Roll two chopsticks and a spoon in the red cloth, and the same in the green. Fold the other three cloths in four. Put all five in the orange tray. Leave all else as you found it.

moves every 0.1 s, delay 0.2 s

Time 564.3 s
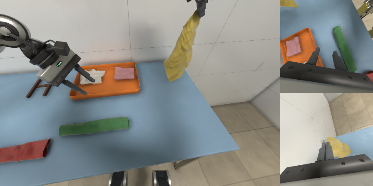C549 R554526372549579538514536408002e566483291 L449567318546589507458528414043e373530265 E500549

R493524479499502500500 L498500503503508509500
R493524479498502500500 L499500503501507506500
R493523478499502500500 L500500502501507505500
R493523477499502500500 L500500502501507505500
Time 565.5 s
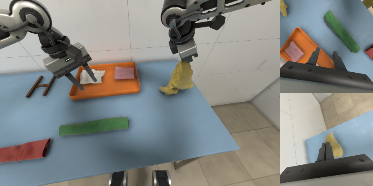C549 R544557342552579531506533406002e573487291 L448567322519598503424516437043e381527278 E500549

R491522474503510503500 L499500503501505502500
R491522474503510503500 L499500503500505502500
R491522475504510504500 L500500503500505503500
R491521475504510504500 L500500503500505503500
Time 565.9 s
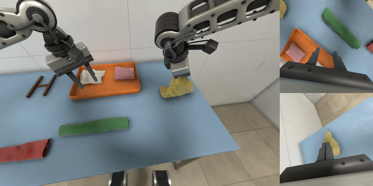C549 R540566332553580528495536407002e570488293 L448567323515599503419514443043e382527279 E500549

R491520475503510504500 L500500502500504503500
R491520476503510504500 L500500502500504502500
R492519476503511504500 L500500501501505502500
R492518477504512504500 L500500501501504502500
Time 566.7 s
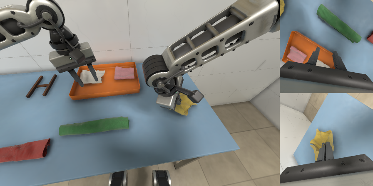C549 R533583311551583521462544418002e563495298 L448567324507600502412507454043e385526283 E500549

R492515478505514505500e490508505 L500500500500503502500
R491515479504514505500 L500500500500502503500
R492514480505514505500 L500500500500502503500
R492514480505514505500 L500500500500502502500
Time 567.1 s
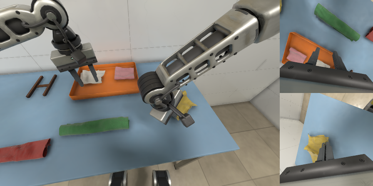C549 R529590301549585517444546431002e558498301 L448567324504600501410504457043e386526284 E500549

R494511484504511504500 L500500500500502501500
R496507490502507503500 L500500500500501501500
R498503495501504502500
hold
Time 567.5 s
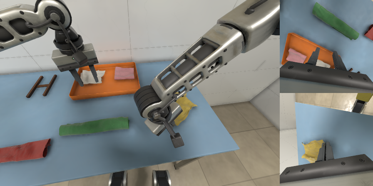C549 R526596293546588514429546447002e554503302 L447567324501600501408501460043e387525285 E500549

hold
hold
R500500500 L509501505500501500500
L519502510500502499503
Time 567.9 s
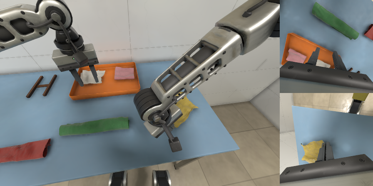C549 R525596292545588513426545450002e554503303 L448567324500600501408501460043e387525285 E500549

L529504515500502498500
L536505518500502498500
L539505519501502498500
L540505520501502498500
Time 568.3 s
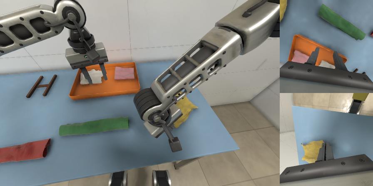C549 R525596292545588513426545450002e554503303 L457568329502600501407502462046e393526290 E500549

L539505520501502497500
L539505520501503497500
L539504520501503497500
L538504519
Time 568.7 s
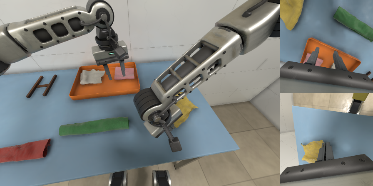C549 R525596292545588513426545450002e554503303 L476571338506600501406506466046e411527301 E500549

L530503515501501498500
L521502511
L510501506500501499500
hold
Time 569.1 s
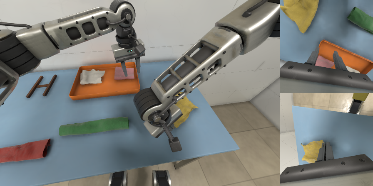C549 R525596292545588513426545450002e554503303 L488572345508600502406509468046e422527304 E500549

L500500500
hold
L501500499
L504501499500503499500
L508502498499508497497
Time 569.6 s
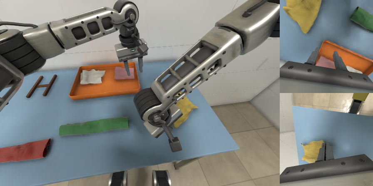C549 R525596292545588513426545450002e554503303 L490572345509600501405509469046e425527305 E500549

L512503497498512496500
L516504496497514495500
L517505495497515494500
L517505495497516494500
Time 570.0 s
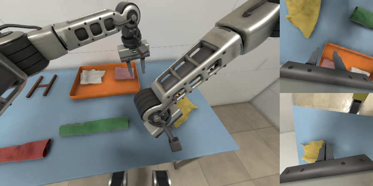C549 R525596292545588513426545450002e554503303 L494573344513599498403512481043e427528305 E500549

L517505496497516494500
L517504496497515494497
L517505495497515494500
L517505495497515495500
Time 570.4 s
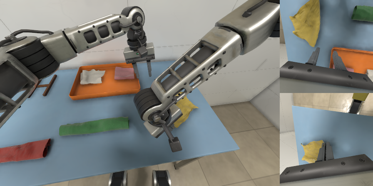C549 R525596292545588513426545450002e554503303 L502575342521597488403522506040e433531306 E500549

L513504496497512496500
L509502498498508497500
L504501499499504498500
hold
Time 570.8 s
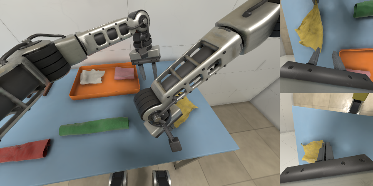C549 R525596292545588513426545450002e554503303 L507577341524595481406528521040e438533306 E500549

L500500500
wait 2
R499501499 L496499499501499501500
R499503498 L491498497501497502500
R498505497 L486496496501495503500
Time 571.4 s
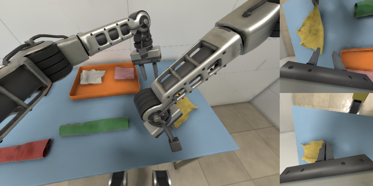C549 R525596292545588513426545450002e554503303 L508577340525595480407529523040e438533306 E500549

R498506496 L484496496501494503503
R498507495 L482495496501494503500
R498507495 L481495495501494503503
R498506495 L482495495501494504500
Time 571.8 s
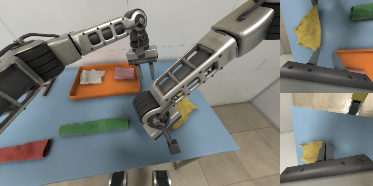C549 R525598291545588513426545450002e553505303 L503576339523596483405526517041e433533306 E500549

R498506496 L482496495501494504500
R498507496 L482496495501493503500
R498506496 L482496495500493503500
R498505496 L486496496500495503503
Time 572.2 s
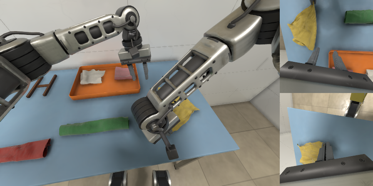C549 R524601289545588513426545450002e550508304 L494574337519597487402520508044e423531304 E500549

R499503497 L491497497500497502500
R499502499
L498500500
R500500500
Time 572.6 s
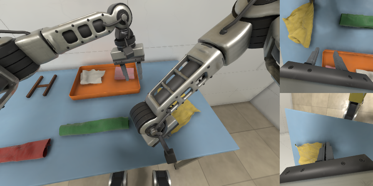C549 R523603287545588513426545450002e549509304 L489572335516598489401517501047e420530304 E500549

L500500500
hold
hold
hold
hold
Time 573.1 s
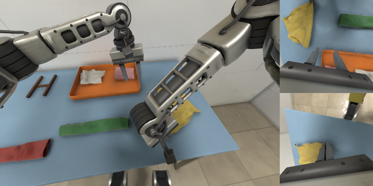C549 R523603287545588513426545450002e548509304 L489572335516598488401517501047e419530304 E500549

hold
R500500500500500500510
R500500500500500500507 L500500499
hold
L500500500
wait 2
R500499500500500500515
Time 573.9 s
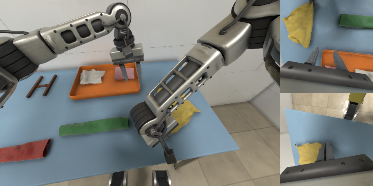C549 R523603287545588513426545450008e548509304 L489572335516598488401517501047e419530304 E500549

R500498500
R499497499500500500515
R497495497
R495494494
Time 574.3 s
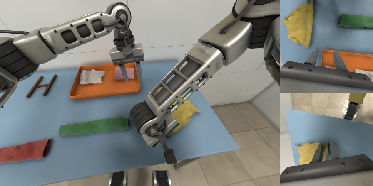C549 R523603287545588513426545450024e549509304 L489572335516598488401517501047e419530304 E500549

R494492490
R494491490
R495491492499498501500
R498491494497495502500
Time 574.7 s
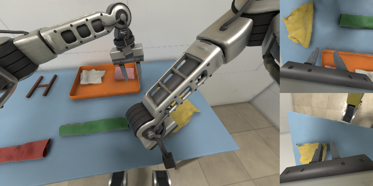C549 R521600284545588513426545450024e547508304 L489572335516598488401517501047e419530304 E500549

R501490496495492505500
R502489498494489507500
R503489499493488508500
R505488500492488507500
